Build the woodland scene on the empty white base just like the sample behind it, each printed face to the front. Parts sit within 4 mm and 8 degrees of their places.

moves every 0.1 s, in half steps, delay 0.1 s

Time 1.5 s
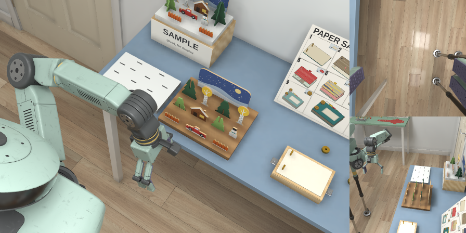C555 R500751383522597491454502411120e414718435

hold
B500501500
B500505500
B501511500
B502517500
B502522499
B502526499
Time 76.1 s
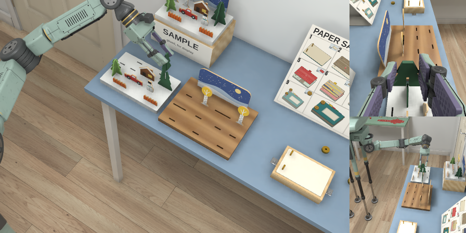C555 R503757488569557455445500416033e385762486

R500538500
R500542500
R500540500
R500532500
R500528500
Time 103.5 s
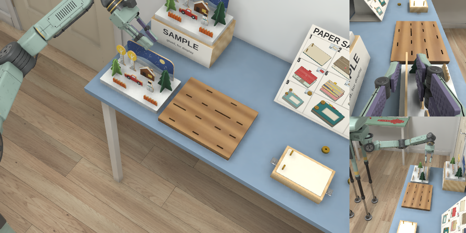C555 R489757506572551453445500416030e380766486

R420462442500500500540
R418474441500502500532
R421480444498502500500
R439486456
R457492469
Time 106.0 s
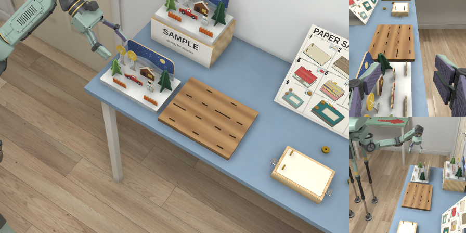C555 R463746487572551453445500416080e356770483

hold
hold
hold
hold
hold
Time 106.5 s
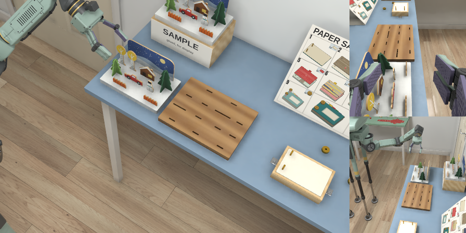C555 R463746487572551453445500416080e356770483

done
